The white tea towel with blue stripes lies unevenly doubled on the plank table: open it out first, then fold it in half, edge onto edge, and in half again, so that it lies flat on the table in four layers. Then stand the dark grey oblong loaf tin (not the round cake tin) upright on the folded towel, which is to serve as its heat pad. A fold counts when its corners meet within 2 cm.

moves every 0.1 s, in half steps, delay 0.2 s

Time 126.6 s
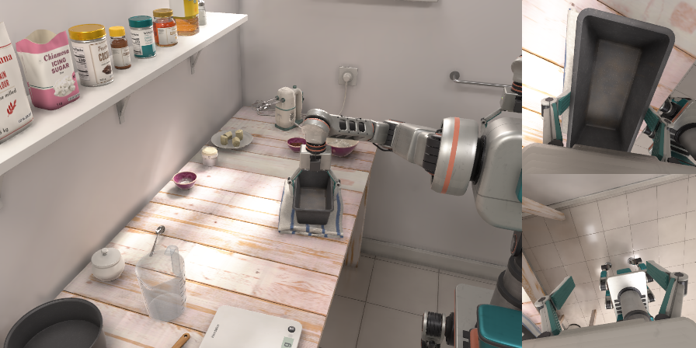C531 R705677602500600500595500467144e778613559 L541714575500600500599500490128e612675611

hold
hold
L502500501500500500516
hold
hold
hold
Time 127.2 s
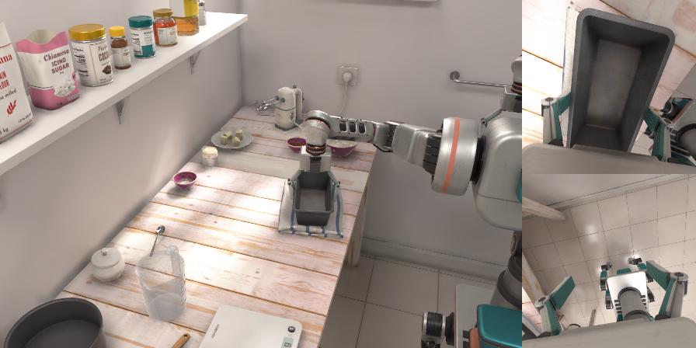C531 R705677602500600500595500467144e778613559 L541715575500600500599500490131e612676611

L500494500
L500468500
L502436501
L507404507e493420519
L514384511e505394522
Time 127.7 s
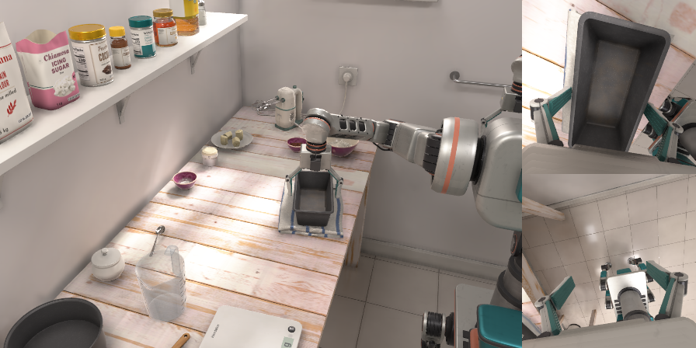C531 R705677602500600500595500467144e778613559 L541711575500600500599500490144e612675611

L527376522e522382521
L538378529e544384516
L556394545e573396509
L569412556
L570438557
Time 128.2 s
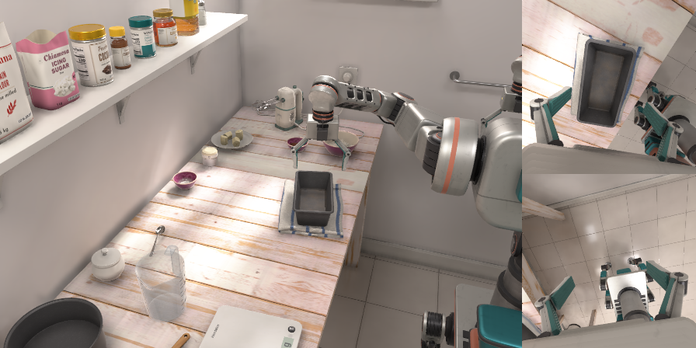C531 R705677602500600500595500467144e778613559 L546686579500600500599500490144e615653616

L562460551
L540480535
hold
L503498502
hold
